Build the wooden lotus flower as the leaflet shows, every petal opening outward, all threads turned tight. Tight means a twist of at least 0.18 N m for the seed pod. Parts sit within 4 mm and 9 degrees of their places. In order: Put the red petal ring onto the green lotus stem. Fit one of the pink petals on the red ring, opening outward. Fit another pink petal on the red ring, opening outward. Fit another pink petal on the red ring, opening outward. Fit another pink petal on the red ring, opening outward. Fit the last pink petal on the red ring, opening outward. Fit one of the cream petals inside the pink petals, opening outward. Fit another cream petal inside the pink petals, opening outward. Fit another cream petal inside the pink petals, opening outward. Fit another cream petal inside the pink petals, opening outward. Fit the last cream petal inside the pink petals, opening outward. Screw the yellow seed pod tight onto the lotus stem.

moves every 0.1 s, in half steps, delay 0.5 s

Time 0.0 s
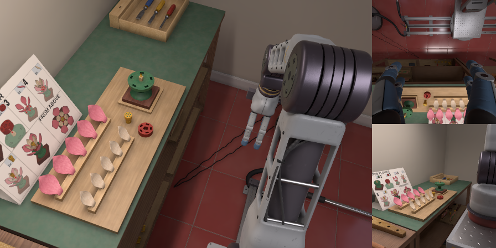C551 R571708420500600500470500405126t518426647i518574647m482574647r482426647e558589345

hold
B500497500
B500491500
B500481500
B499470501
B499460501
B499452501
B499444501
B498438501
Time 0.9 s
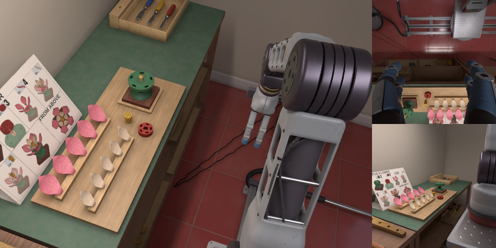C551 R572708423500600500470500405126t518426647i518574647m482574647r482426647e559589348

B498433501
B499429501
B499426502
B498425502
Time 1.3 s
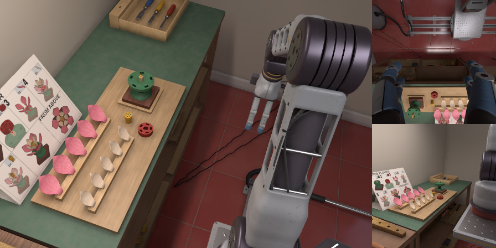C551 R578708440500600500470500405126t518426647i518574647m482574647r482426647e565589365

B497426502
B498428501
B498431501
B498435501
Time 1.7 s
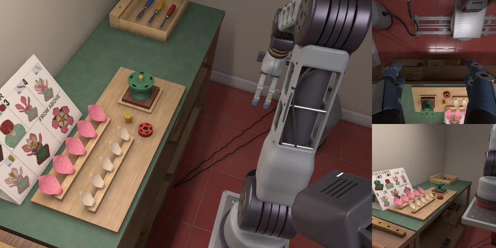C551 R586708467500600500471500404126t518426647i518574647m482574647r482426647e574589392

B498441501
B499449501
B499457501
B499466501
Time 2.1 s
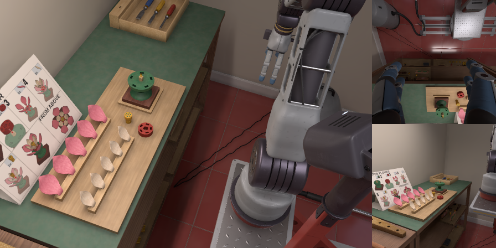C551 R595708495500600500471500404126t518426647i518574647m482574647r482426647e583589419

B499475501
B499486500
hold
hold
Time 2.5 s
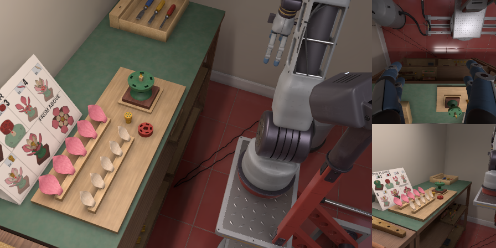C551 R602708515500600499471500404126t518426647i518574647m482574647r482426647e590589440

hold
hold
hold
hold
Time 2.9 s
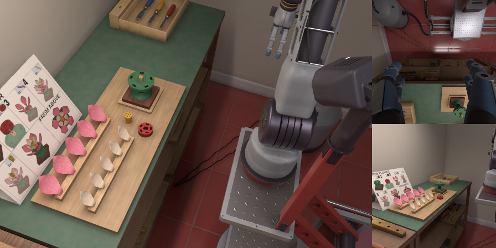C551 R604708522500600499471499404126t518426647i518574647m482574647r482426647e592589446

R500498500e495506497
Re489512494
R498500500500502498500
Re491508496
R500500500
hold
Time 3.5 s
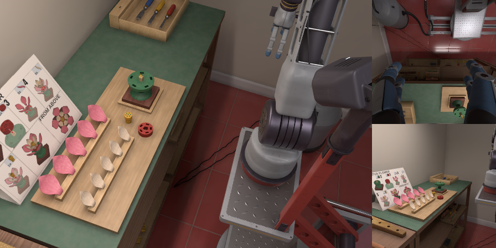C551 R604708522500600500471500404126t518426647i518574647m482574647r482426647e592589446

hold
hold
R484508493500498500500t500501500
R466516482500494500500t500504500i500496500m500496500r500504500
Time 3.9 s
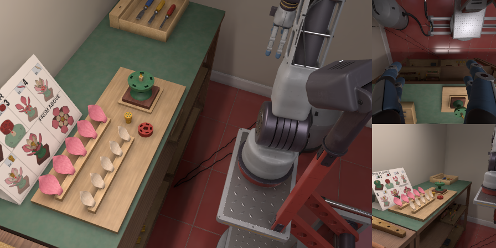C551 R604708522501600499470500404126t518426647i518574647m482574647r482426647e590591445

R437528469500492500500t500507500i500493500m500493500r500507500
R419538460500490500500t500510500i500490500m500490500r500510500
R399546452500488500500t500510500i500490500m500490500r500510500
R392548447500486502500t500508500i500489500m500489500r500511500
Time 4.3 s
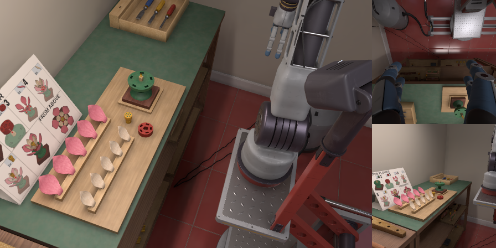C551 R603708521501600499471500404126t518426647i518574647m482574647r482426647e590591445

R388550444500486502500t500506500i500489500m500489500r500511500
R388552444500486502500t500505500i500489500m500489500r500511500
R388552444500486502500t500506500i500489500m500489500r500511500
R388552444500484502500t500507500i500489500m500489500r500511500
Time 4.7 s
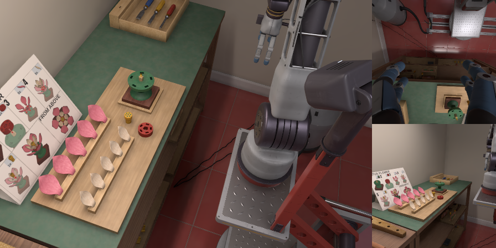C551 R588715514501600500478500403110t518437647i518563647m482563647r482437647e584590443

R388552444498484502500t500508500i500489500m500489500r500511500
R386552444498486502500t500508500i500496500m500496500r500504500
R388550444500486502500t500508500i500496500m500496500r500504500
R388550444500486502500t500509500i500497500m500497500r500503500
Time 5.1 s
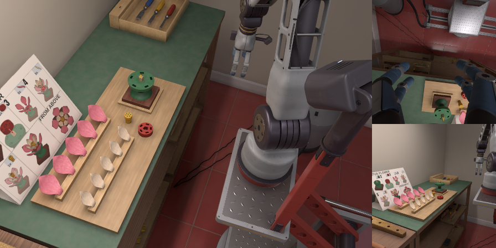C551 R565726503501600500487500401089t518445647i518550647m482550647r482450647e576590443

R386552444498486502500t500499499i500495499m500495499r500505499
R386552446498486502500t500509499i500480497m500480497r500520497
R386552444500486502500t500502500i500499500m500499500r500501500
R386552444500486502500t500506500i500497500m500497500r500503500
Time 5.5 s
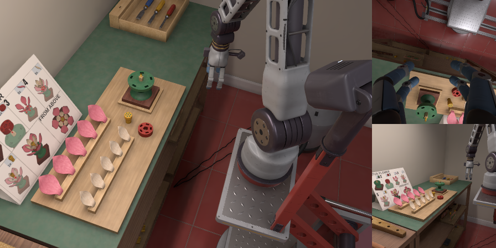C551 R542736491501600500498500400070t518455647i518541647m482541647r482459647e564593445

R384552445498486502500t500499500i500509501m500509501r500491501
R386550448498486502500
R395548451500488502500t500499500
R406542457500488502500
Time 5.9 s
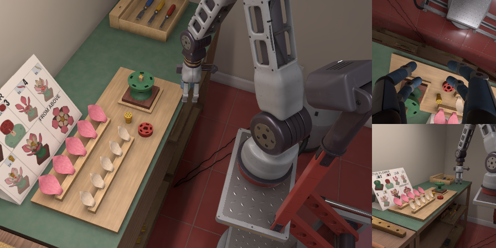C551 R519746480501600500508500400050t518462646i518529646m482529646r482471646e547599447

R429532467498492502500
R451520479498494502500
R477510488
R491504496
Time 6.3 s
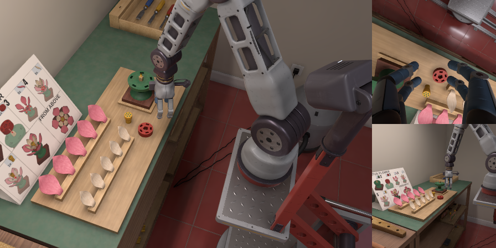C551 R497757469501600500517500402059t518462646i518537647m482537647r482463647e529607446

R500502500500500500500
hold
hold
hold
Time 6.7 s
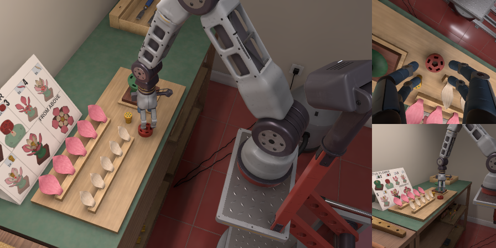C551 R486761464500600500522500402060t518462646i518538647m482538647r482462647e520612443

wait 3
R500512498
R502526498
R501542496
R503548493
R501548496
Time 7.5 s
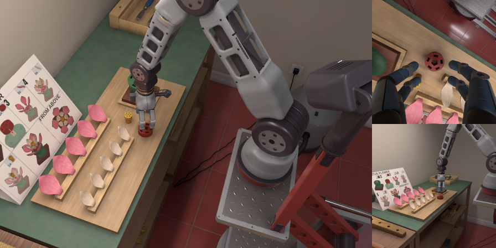C551 R486762464500600500522500402060t518462646i518538647m482538647r482462647e520612443

R502542498t500502500i500498500m500498500r500502500
R500534500t500505500i500495500m500495500r500505500
R500528500t500508500i500491500m500491500r500509500
R500516500t500505500i500495500m500495500r500505500
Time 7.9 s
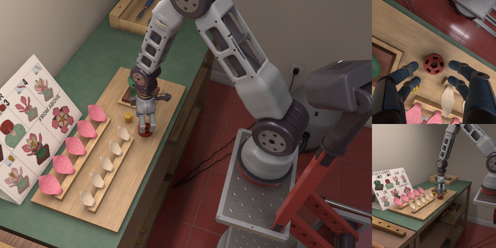C551 R487770463500600500522500402060t518462646i518538647m482538647r482462647e516617446

Rt500505500i500495500m500495500r500505500
Rt500501500i500499500m500499500r500501500
Rt500511497i500484496m500484496r500516496
Rt500520494i500470490m500470490r500530490
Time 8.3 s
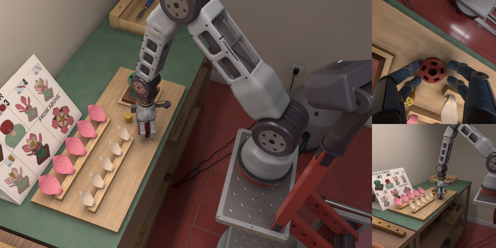C551 R487776463500600500522500402051t518466647i518534647m482534647r482466647e512623448

Rt500526491i500463485m500463485r500536485
Rt500522492i500468487m500468487r500533487
R500490500t499518494i500473490m500474490r500528490
R500472500t499515495i500477492m500478492r500525492
R500440500t499513496i500479493m500480494r500523493
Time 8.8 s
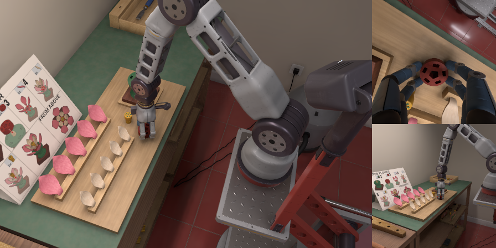C551 R487777463500600500522500402042t519471646i518529646m482529646r482471646e512623448

R500410500i500480494m500481495r500521494
R497390517500504500500t499512497i500481494m500482495
R492386544500510500500r500520494
R487400580500518500500t499511497
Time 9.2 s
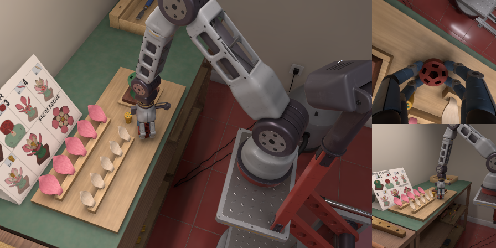C551 R487776463500600500522500402039t520472646i518527646m482527646r482471646e513622448

R484422607500524500500i500481495m500483495r500519494
R481442624500528498500i501482495
R480452628500528498500t499510497m501484495r501518495
R478464620500526500500i501483495r501518495
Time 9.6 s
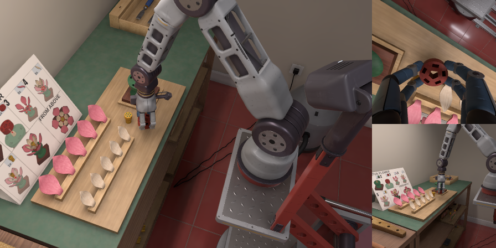C551 R486758465500600500520500402039t519472646i518528646m482527646r482471646e525608442

R481480605500524500500
R486502576500518500500i501483495m501485496r501518495
R493522546502510500500i501482495m501485496r501519495
R496526521502504500500
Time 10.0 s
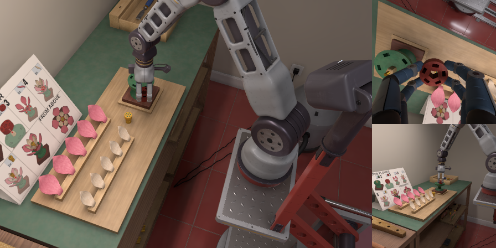C551 R483742487500600500504500400039t519472646i518528646m482527646r482471646e531607449

Rt499511497i501481494m501484495r501519494
Rt499512497i501481494m501483495r501520494
hold
hold
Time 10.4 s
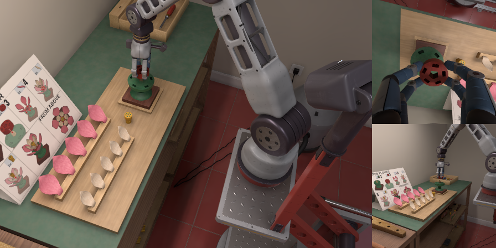C551 R480740506500600499489499401040t519472646i518528646m482526646r482471646e530613457

hold
Rt499513496i501480494m501481494r501521494
hold
hold
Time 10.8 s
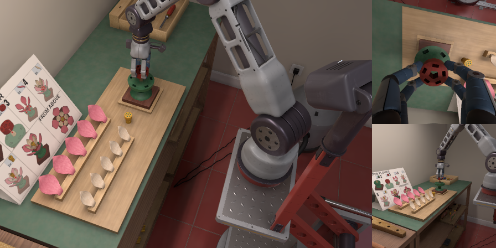C551 R479742507501600500488500401040t519471646i518528646m482527646r482471646e529615458

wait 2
R500502502
R500506502500502502500
R498510502
R498512502
R499512504
R499510504
R498510502500502502500i501480494m501481494r501521493
R498510500i501480494m501481494r501521493
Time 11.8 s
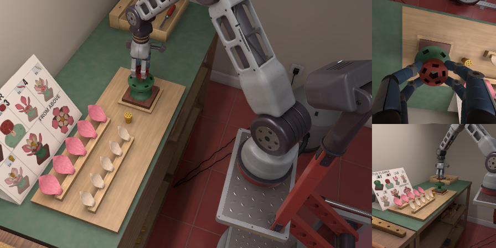C551 R479743507500600500487500401040t519471646i518528646m482528646r482471646e529615459

R502510500i501480494m501481494r501521493
R500512500i501480494m501480494r501521494
R500512500i501480494m501480494r501521494
R500512500i501480494m501480494r501521494
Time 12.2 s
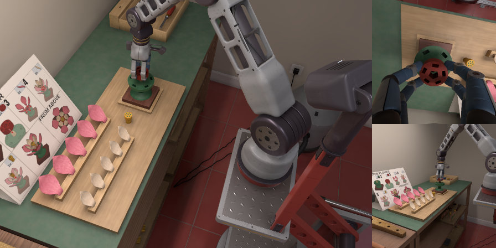C551 R479745508500600500487500401040t519471646i518528646m482528646r482471646e528617460

R500512500i501480494m501480494r501521494
R500512500i501480494m501480494r501521494
R500510500t499514496i502480494m502480494r502522493
R500510500i502479494m502480494r502522493
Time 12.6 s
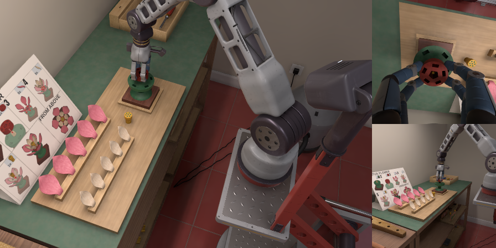C551 R479748508499600500486500401040t519471646i518528646m482528646r482472646e528618461

R500512500i502479494m502480494r502521494
R500512500i502480494m502480494r502521494
R500508500i502480494m502480494r502521494
R500504500i502480494m502480494r502521494
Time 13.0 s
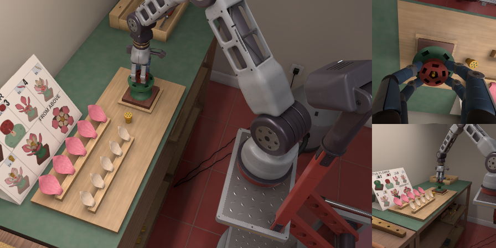C551 R479750508499600500486500401040t519471646i518528646m482528646r482471646e527619461

Ri502480494m502480494r502521493
Ri502480494m502480494r502521493
Ri502480494m502480494r502521494
Rt499510498i501485496m501485496r501516496
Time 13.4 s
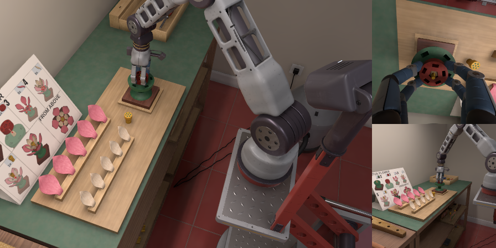C551 R479752508499600500486500401040t519471646i518528646m482528646r482471646e526620462

Rt500503499i500495499m500495499r500506499
Rt500499500i500501500m500501500r500499500
hold
Rt500499500i500501500
Rm500501500r500499500
Rt500497500i500502500m500503500r500498500
Rt499493500i500507500m500508500r500494500
Rt499493500i500508500m500508500r500493500
Rt499496500i500505500m500505500r500495500
R500498500r500498500
R500482500t500501500
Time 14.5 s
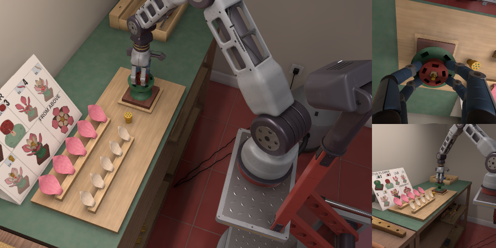C551 R479752508499600500486500401045t519469646i518530646m482530646r482469646e526620462

R500460498i500499500m500499500r500502500
R495432497500502500500t500505500i500495500m500495500r500505500
R488420492504510497500t500508500i500492500m500492500r500508500
R467440478511534496500t500510500i500489500m500489500r500511500
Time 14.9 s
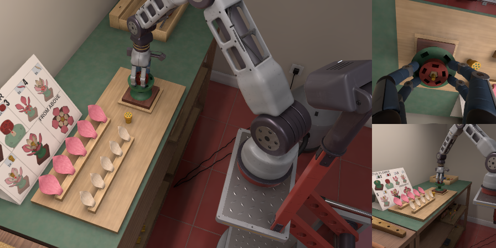C551 R479752508499600500486500401058t518462646i518537646m482537646r482463646e526620462

R444472462517558495500t500511500i500489500m500488500r500512500
R428498453520572490500t500511500i500489500m500489500r500512500
R426508451522576486500r500507500
R428512453521574484500t500507498i500489497m500489497r500512497
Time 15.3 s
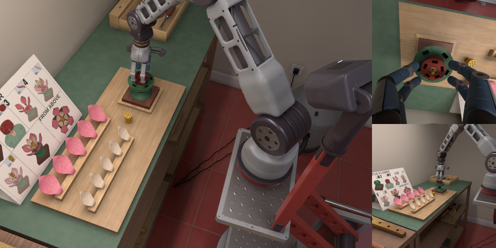C551 R479743508499600501485500401053t518465646i518535646m482535646r482465646e529614458

R433512456517568484500t500500501i500500501m500499500r500501500
R445510466514554487500t500502501i500499501m500498501r500502501
R461508477508538490500t500504499i500494498m500494498r500506498
R481504487503522493500t500500501i500500501m500501500r500499500
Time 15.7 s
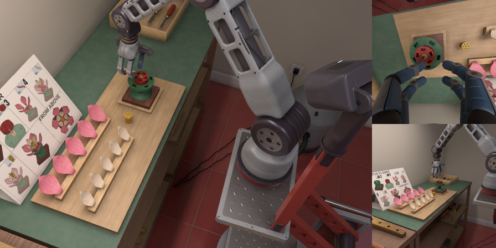C551 R468738501507599512449514415027t518479646i518522646m482522646r482479647e520615449

R493502495502510498500t501500500i500500501m500501500r500500501
Rt500506498i500492497m500492498r500508497
Rt500501500i500500501m500501501r500499501
Ri500501501m500501502
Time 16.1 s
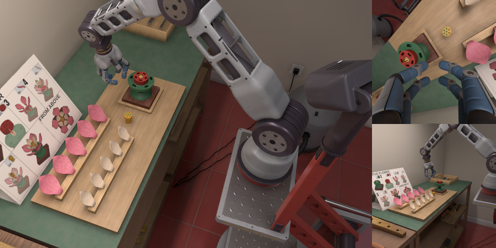C551 R456740493524596517421529446020t518482647i518518647m482518646r482483646e508625445

Ri500505502m500505502
Rm500502501
R500498500e500498500
Re502498498
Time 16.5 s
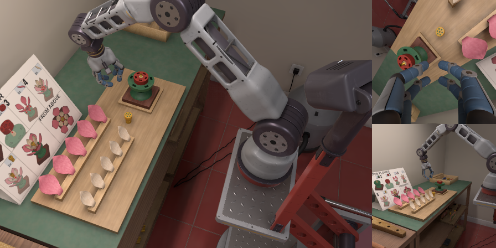C551 R454740492527595516418531452010t519486645i518513645m482513645r482488645e507626445

hold
Re500500498
Re502500498
Re500504498
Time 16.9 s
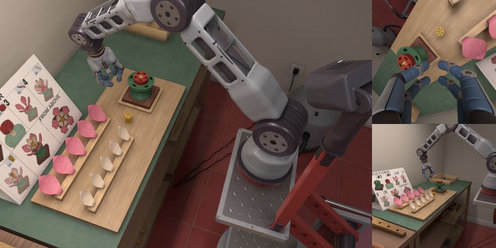C551 R454740492527595516418531452016t519484646i518516647m482516647r482484647e507626445

Re502504498
Re503504495
Re503508495
Re505510495
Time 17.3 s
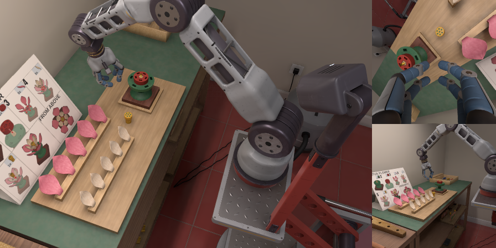C551 R454739492526595516418531452016t519484646i518517647m482516647r482484647e507626445

R502498498e507512495
Re507514493
Re507516493
Re507518495
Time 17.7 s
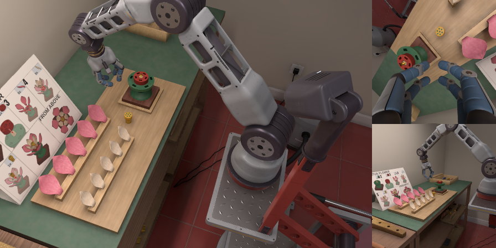C551 R454740492526595516418531452016t519484646i518517647m482516647r482484647e508627444

R500500500e507520495
Re507522495
Re509522492
R500500500e509524492
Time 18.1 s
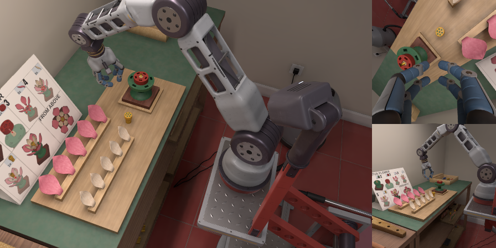C551 R454740492526595516418531452016t519484646i518517647m482516647r482484647e509630442

Re509526492
R500502500e509528492
Re507526495
Re507522495
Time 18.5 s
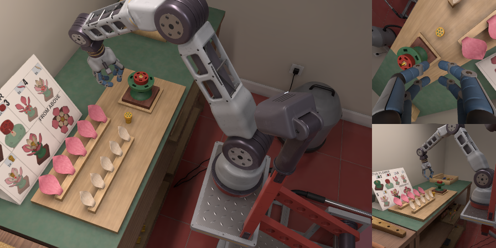C551 R454740492526595516418531452016t519484646i518517647m482516647r482484647e511634441

Re506516497
Re504514497
R500502500
Re500508500
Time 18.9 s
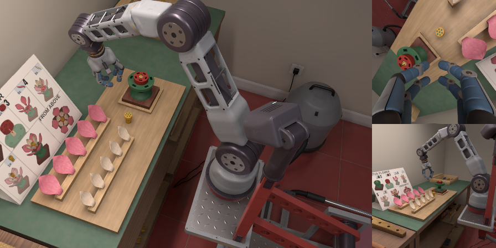C551 R454740492526595516418531452016t519484646i518517647m482516647r482484647e513639439

hold
hold
hold
R491494498500506498500
